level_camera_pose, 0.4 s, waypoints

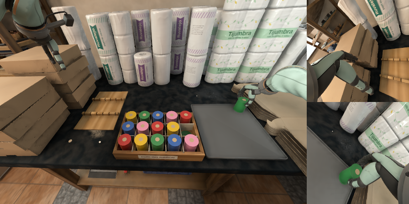R 419 385 428, 0 100 0, 4 0 100, 44, tips 13 13 105, 18 69 105, 3 71 105. L -344 147 402, -1 100 0, 72 0 -70, 81, tips 12 10 103, 18 -89 104, 3 -90 105. Base. Head 14 29. Camera 450, -3 65 76, 100 5 0
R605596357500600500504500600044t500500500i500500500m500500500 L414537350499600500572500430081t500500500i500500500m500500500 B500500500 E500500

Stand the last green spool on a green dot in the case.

R605596357500600500505500600043i500498500m500496500
